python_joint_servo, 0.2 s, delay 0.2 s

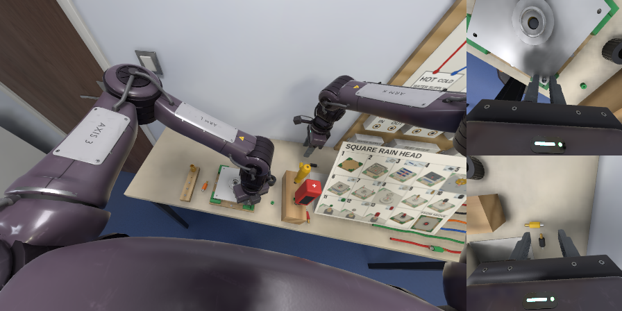R joints 103 27 -127 70 -64 21 -133, 593 -238 99, 0 0 -100, 100 -5 0, 50. L joints 95 8 -114 108 -65 -2 37, 344 -14 52, -1 -1 -100, 48 -88 0, 18. Torso joints 785. Base. Camera 129 10 636, 58 9 -81, 16 -99 0
right.servo_j([1.806, 0.478, -2.218, 1.221, -1.126, 0.375, -2.328])
right.gripper.move(0.050)
left.servo_j([1.659, 0.142, -1.993, 1.892, -1.141, -0.036, 0.653])
left.gripper.move(0.018)
torso.move(0.785)
base.move(0.000, 0.000, 0.000)

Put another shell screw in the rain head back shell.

right.servo_j([1.806, 0.477, -2.218, 1.221, -1.126, 0.375, -2.327])
left.servo_j([1.713, 0.255, -1.976, 1.984, -1.166, -0.012, 0.628])
